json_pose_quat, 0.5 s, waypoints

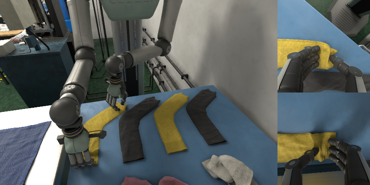R 586 -280 859, 3 0 -100, 100 -2 3, 24, tips 0 -22 144, 23 19 146, 0 19 146, -23 19 146. L 332 -129 859, 1 -3 -100, -52 85 -3, 24, tips 0 24 145, 23 -18 147, 0 -18 146, -23 -18 146. Base. Camera 898 -130 1378, -77 15 -62, 21 98 -2
{"right": {"position": [0.586, -0.280, 0.859], "rotation": [0.011, 0.713, 0.701, 0.008], "gripper": 0.024, "thumb": [0.000, -0.022, 0.144], "index": [0.023, 0.019, 0.146], "middle": [0.000, 0.019, 0.146], "ring": [-0.023, 0.019, 0.146]}, "left": {"position": [0.332, -0.129, 0.859], "rotation": [0.003, -0.271, 0.963, -0.014], "gripper": 0.024, "thumb": [0.000, 0.024, 0.145], "index": [0.023, -0.018, 0.147], "middle": [0.000, -0.018, 0.146], "ring": [-0.023, -0.018, 0.146]}, "base": [0.000, 0.000, 0.000]}

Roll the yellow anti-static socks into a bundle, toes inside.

{"right": {"position": [0.580, -0.279, 0.856], "rotation": [0.011, 0.713, 0.701, 0.009], "gripper": 0.009, "thumb": [0.000, -0.015, 0.145], "index": [0.023, 0.011, 0.147], "middle": [0.000, 0.011, 0.147], "ring": [-0.023, 0.011, 0.147]}, "left": {"position": [0.334, -0.132, 0.856], "rotation": [0.003, -0.270, 0.963, -0.012], "gripper": 0.009, "thumb": [0.000, 0.015, 0.145], "index": [0.023, -0.009, 0.146], "middle": [0.000, -0.010, 0.146], "ring": [-0.023, -0.010, 0.146]}}
